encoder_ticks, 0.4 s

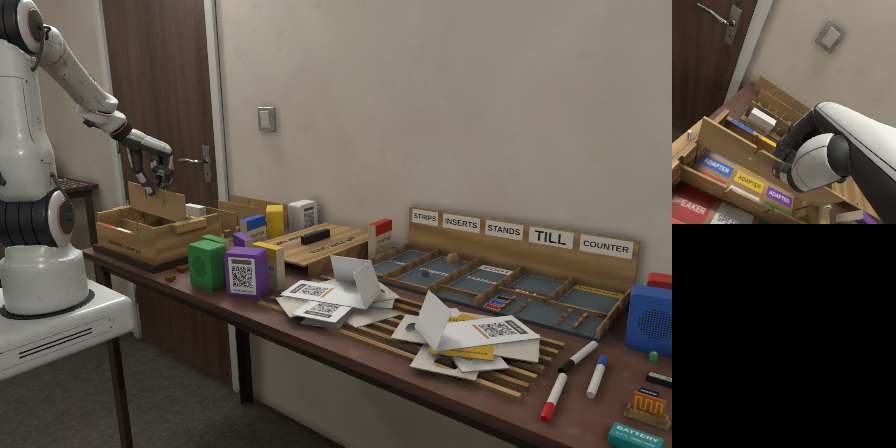R joints -44 -3 121 -57 46 65, 501 309 195, 7 5 -100, 100 -5 7, 0, tips 21 57 176, 33 77 178, 9 78 177, -14 61 80, -31 60 72. Torso joints 472. Base. Camera -315 -1089 470, 74 63 -25, 64 -77 -2
1546,2008,3420,1401,2569,2793,0,21,57,176,33,77,178,9,78,177,-14,61,80,-31,60,72,472,0,0,2048

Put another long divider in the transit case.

1538,2019,3419,1379,2577,2807,0,22,76,170,32,66,174,8,69,172,-14,61,79,-31,60,72,472,0,0,2048
